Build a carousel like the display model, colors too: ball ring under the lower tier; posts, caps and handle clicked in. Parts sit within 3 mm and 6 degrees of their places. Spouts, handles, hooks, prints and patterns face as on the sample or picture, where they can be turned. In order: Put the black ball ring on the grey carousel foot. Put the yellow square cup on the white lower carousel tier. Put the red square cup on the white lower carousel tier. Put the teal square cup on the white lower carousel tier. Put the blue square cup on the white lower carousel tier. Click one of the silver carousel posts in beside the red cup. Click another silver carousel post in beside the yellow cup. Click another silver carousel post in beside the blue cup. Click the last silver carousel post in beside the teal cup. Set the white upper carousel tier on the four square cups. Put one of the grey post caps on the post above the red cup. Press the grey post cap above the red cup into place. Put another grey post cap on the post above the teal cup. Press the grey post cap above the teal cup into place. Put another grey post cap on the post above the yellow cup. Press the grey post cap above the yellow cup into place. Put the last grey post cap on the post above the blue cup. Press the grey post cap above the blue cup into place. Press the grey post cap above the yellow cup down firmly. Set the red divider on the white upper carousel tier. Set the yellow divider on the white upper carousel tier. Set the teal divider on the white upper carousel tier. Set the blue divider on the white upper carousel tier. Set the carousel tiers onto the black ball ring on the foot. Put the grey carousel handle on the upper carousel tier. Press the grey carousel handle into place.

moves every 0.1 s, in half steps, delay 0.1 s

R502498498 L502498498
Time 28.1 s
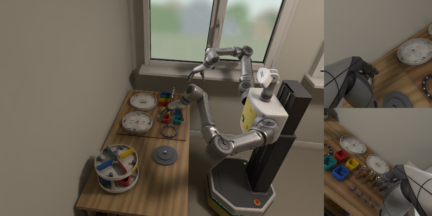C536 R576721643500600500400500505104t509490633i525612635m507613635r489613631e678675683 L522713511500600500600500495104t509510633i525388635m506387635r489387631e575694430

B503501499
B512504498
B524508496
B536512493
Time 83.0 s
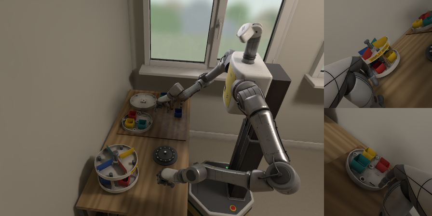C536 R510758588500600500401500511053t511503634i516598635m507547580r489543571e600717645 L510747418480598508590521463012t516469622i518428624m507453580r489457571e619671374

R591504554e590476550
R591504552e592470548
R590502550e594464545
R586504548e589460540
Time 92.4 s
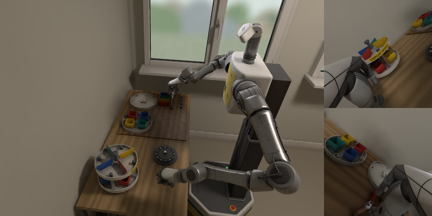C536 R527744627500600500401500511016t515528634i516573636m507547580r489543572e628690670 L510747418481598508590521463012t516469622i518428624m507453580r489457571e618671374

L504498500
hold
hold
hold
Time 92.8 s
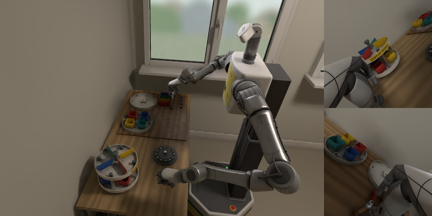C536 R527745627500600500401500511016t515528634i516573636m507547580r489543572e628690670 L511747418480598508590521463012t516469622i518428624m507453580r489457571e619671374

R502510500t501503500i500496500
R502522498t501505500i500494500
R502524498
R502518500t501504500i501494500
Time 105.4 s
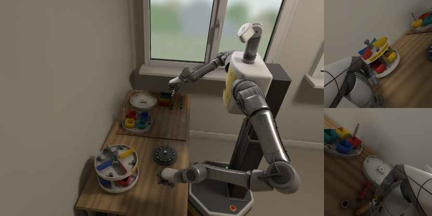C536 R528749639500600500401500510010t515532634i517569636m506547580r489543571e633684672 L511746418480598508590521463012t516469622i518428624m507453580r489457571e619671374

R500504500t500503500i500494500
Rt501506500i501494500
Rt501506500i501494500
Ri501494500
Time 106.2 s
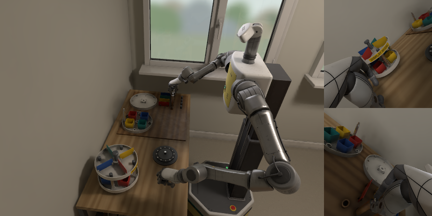C536 R528750639500600500401500510000t516537635i518560636m507547579r489543570e633685672 L511747418480598508590521463012t516469622i518428624m507453580r489457571e619671374

R502470500t502518494m500500497r500500497
R500444498t501517494i502483493m500500497r500500497
R488432483t501517494m500500497r500500497e472462517
R472436463t501517494i503482493m500500497r500500497
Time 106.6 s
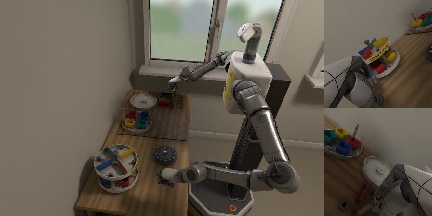C536 R528742638499600500401499510000t517539634i517560635m507547575r489543566e631679675 L511746418480598508590521463012t516469622i518428624m507453580r489457571e619671374

R453458441t501517494m500500497r500501497
R439480425t501517494m500500497r500501497
R432492417t501517494m500500497
R432494415500500502500t501517494m500500497r500501498
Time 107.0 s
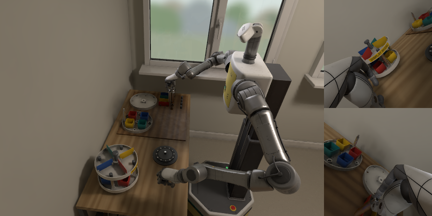C536 R516735625500600500401500511000t517539634i517560636m507548571r489544562e613688671 L510747418481598507590521463012t516469622i518428624m507453580r489457571e619671374

R432494417t501517494m500501497
R432492417t501517494r500501499
R434494417t501517494r499502499
R434494419500500502500t501517494
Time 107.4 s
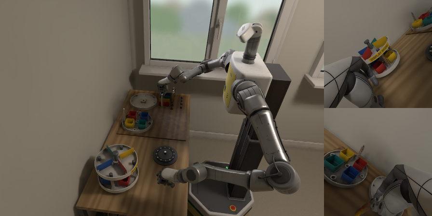C536 R501734607499600500401499511000t517539634i517560636m507549568r489545561e592699659 L511747418480598507590521463012t516469622i518428624m507453580r489457571e619671374

R432494419t501517494e408522438
R434494417t501517494e412516434
R434494419t501517494e415512429
R434494419498500504500t501517494e421508427
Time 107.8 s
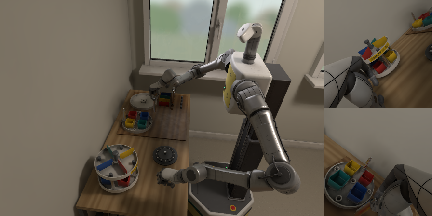C536 R486734589499600501401499511000t517539634i517560636m507549568r488547560e572703645 L510747418481598507590521463012t516469622i518428624m507453580r489457571e619671374

R434496419t501517494e425504426
R434498419t501517494e428500422
R432498419t501517494e432494419
R432498421t501517494e436490417
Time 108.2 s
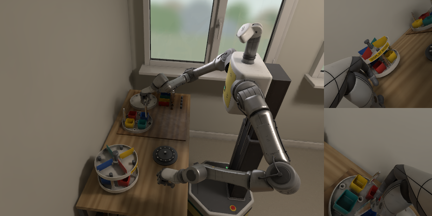C536 R471733571498600500401498511000t517539634i517560636m507549568r488547560e557703628 L510747418481598508590521463012t516469622i518428624m507453580r489457571e619671374

R435502423t501517494e442488418
R441510428500502504500t501517494e451488421
R458528447t501517494
R474546471t501517494
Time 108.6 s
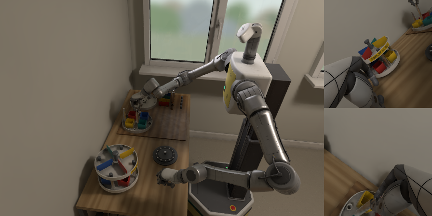C536 R457735555498600501401498511000t517539634i517560636m507549568r488547560e546701612 L510747418481598508590521463012t516469622i518428624m507453580r489457571e619671374

R489542491t501517494
R500526502t501517494
R504512504t501517494
Rt501516494
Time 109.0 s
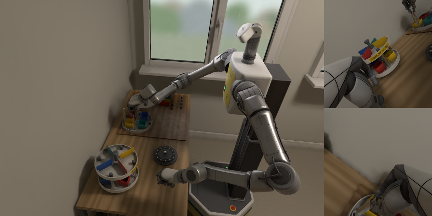C536 R455742552497600501401497511000t517539634i517560636m507549568r488547560e547703609 L511747418480598508590521463012t516469622i518428624m507453580r489457571e619671374

Rt501516494
Rt501517494
Rt501517494
Rt501517494
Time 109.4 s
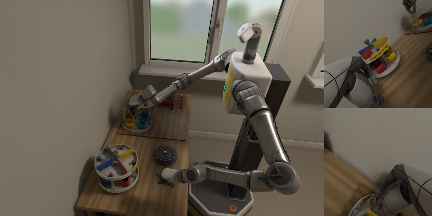C536 R455743552497600501401497512000t517539634i517560635m507549568r488547560e547703609 L510747418480598508590521463012t516469622i518428624m507453580r489457571e619671374

R502496504t501517494
R502496504t501517494
Rt501517494
Rt501517495
Rt501517495
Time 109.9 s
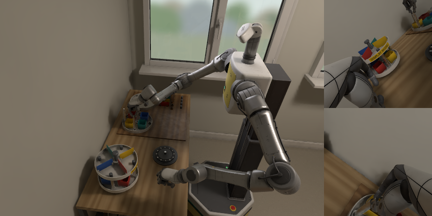C536 R455743552497600501401497512000t517539634i517560635m507549568r488547560e547703610 L510747418480598508590521463012t516469622i518428624m507453580r489457571e619671374

Rt501517494
R502500502t501517494
R500506502498498502500t501517494
R500514502t500517494
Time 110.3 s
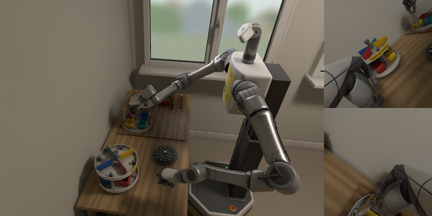C536 R454743552496600500401496511000t517539634i517560636m507549568r488547560e547703610 L510747418480598508590521463012t516469622i518428624m507453580r489457571e619671374

R502520504t500517494
R502522502500500502500t500517494
R502518502t500517494
R502512502t500517494
